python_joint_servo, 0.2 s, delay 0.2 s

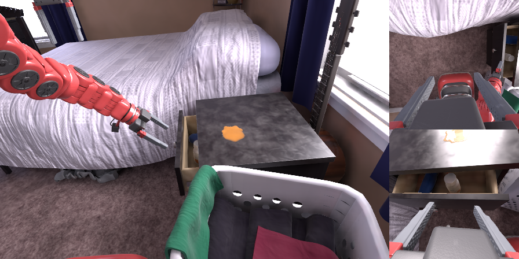R joints 40 1 -18 10 -95 -16 118, 471 -299 585, 20 -59 -78, -97 0 -24, 80. L joints 24 17 -36 12 -42 -39 21, 593 -24 924, 0 0 -100, 0 -100 0, 80. Torso joints 716. Camera -162 -440 1040, 82 4 -57, -2 -100 -10
right.servo_j([0.696, 0.019, -0.322, 0.182, -1.653, -0.283, 2.064])
right.gripper.move(0.080)
left.servo_j([0.421, 0.301, -0.634, 0.214, -0.737, -0.688, 0.366])
left.gripper.move(0.080)
torso.move(0.716)

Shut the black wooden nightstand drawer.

right.servo_j([0.724, 0.027, -0.320, 0.161, -1.697, -0.281, 2.127])
left.servo_j([0.414, 0.298, -0.626, 0.212, -0.733, -0.681, 0.366])
torso.move(0.693)
